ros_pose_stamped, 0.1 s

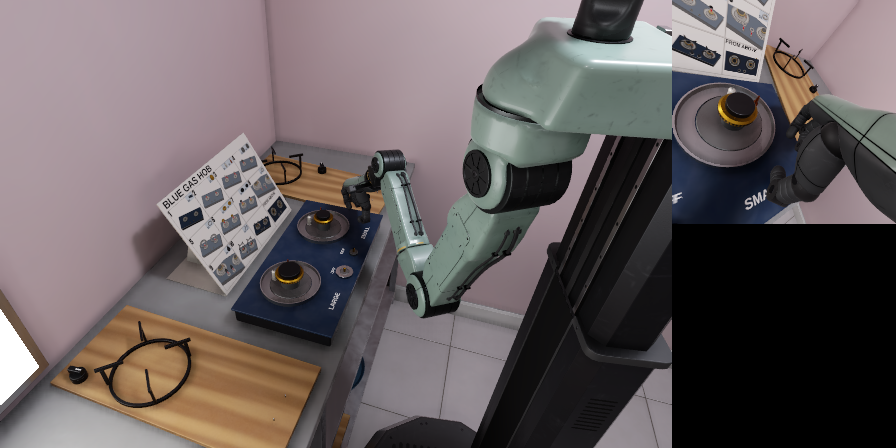R 344 -491 91, 1 2 -100, 56 -83 -1, 33, tips 21 20 133, 21 93 135, 8 52 89, -13 48 79. Base. Camera 255 570 865, 11 -79 -61, -99 -15 1
pose: {position: {x: 0.3439, y: -0.4912, z: 0.0914}, orientation: {x: -0.956, y: -0.292, z: -0.006, w: 0.008}}
gripper: {position: 0.0330}
thumb: {thumb_x: 0.0207, thumb_y: 0.0204, thumb_z: 0.1331}
index: {index_x: 0.0209, index_y: 0.0928, index_z: 0.1347}
middle: {middle_x: 0.0076, middle_y: 0.0523, middle_z: 0.0893}
ring: {ring_x: -0.0133, ring_y: 0.0481, ring_z: 0.0794}
base: {forward: 0.0000, left: 0.0000, turn_left: 0.000}

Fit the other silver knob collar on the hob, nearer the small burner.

pose: {position: {x: 0.3433, y: -0.5445, z: 0.0913}, orientation: {x: -0.965, y: -0.263, z: -0.003, w: 0.005}}
gripper: {position: 0.0334}
thumb: {thumb_x: 0.0208, thumb_y: 0.0207, thumb_z: 0.1326}
index: {index_x: 0.0210, index_y: 0.0929, index_z: 0.1348}
middle: {middle_x: 0.0077, middle_y: 0.0522, middle_z: 0.0894}
ring: {ring_x: -0.0134, ring_y: 0.0488, ring_z: 0.0787}
